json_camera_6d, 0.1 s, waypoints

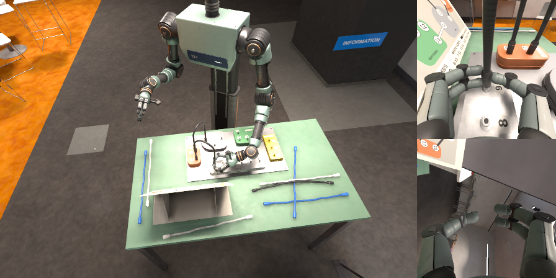R -326 -107 1080, 0 79 -61, 36 -57 -74, 23, tips 0 -20 129, 12 19 131, -12 20 131. L 25 149 1307, -92 32 23, -10 -76 65, 10, tips 0 15 129, 12 -13 130, -12 -13 130. Base. Camera 1188, -4 -62 -78
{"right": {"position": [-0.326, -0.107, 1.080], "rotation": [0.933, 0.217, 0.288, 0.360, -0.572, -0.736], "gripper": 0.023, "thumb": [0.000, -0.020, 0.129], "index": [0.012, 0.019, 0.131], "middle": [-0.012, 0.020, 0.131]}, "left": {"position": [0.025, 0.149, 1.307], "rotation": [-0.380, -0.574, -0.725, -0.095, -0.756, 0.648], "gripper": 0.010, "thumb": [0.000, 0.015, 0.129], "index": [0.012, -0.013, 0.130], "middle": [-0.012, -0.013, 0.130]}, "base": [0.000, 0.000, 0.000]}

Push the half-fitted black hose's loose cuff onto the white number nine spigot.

{"right": {"position": [-0.326, -0.107, 1.080], "rotation": [0.933, 0.212, 0.291, 0.360, -0.569, -0.739], "gripper": 0.024, "thumb": [0.000, -0.020, 0.129], "index": [0.012, 0.019, 0.131], "middle": [-0.012, 0.020, 0.131]}, "left": {"position": [0.024, 0.154, 1.313], "rotation": [-0.374, -0.580, -0.723, -0.097, -0.751, 0.653], "gripper": 0.000, "thumb": [0.000, 0.001, 0.121], "index": [0.012, 0.001, 0.122], "middle": [-0.012, 0.000, 0.123]}, "base": [0.000, 0.000, 0.000]}
